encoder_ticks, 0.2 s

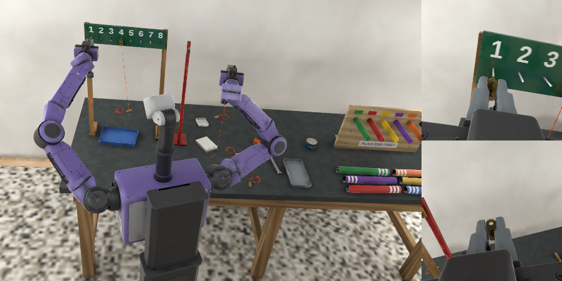R joints 146 75 107 122 -77 -126 91, 367 -388 1367, 91 -42 -4, -42 -91 0, 13. L joints 136 32 71 69 -93 -32 50, 718 146 1350, 95 -30 0, -30 -95 0, 13. Torso joints 623. Base. Camera -1050 407 2199, 70 -37 -60, -38 -92 13
3713,2902,3268,3431,1177,617,3081,13,3600,2407,2855,2832,990,1680,2619,13,623,0,0,2048

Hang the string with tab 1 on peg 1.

3713,2901,3268,3431,1177,617,3081,9,3597,2400,2853,2824,986,1684,2622,0,622,0,0,2048
